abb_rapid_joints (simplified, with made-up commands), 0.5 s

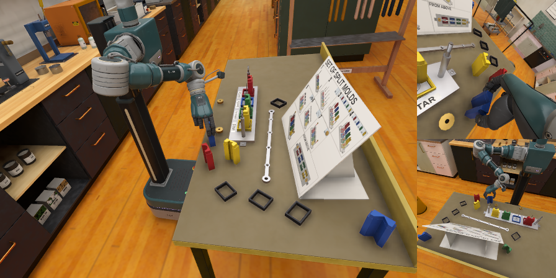R joints 112 63 -129 130 57 -95 134, 424 -294 925, 0 0 -100, 41 -91 0, 52, tips 15 12 125, 24 79 126, 6 79 126, -10 41 66, -21 39 59. Torso joints 685. Base. Camera 674 -1013 1481, -27 73 -62, 96 23 -14
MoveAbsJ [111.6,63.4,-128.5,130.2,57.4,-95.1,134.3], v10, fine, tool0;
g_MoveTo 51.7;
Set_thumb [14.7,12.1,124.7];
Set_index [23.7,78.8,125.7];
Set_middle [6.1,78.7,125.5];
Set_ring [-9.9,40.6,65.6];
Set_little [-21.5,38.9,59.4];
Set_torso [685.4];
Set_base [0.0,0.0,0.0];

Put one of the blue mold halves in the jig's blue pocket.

MoveAbsJ [113.8,64.3,-126.9,130.9,59.7,-96.9,132.4], v40, fine, tool0;
g_MoveTo 33.4;
Set_thumb [17.1,41.8,118.3];
Set_index [22.8,62.7,122.5];
Set_middle [6.2,66.1,122.1];
Set_ring [-9.9,40.6,60.9];
Set_little [-20.0,39.4,54.7];
Set_base [0.0,-0.1,0.0];
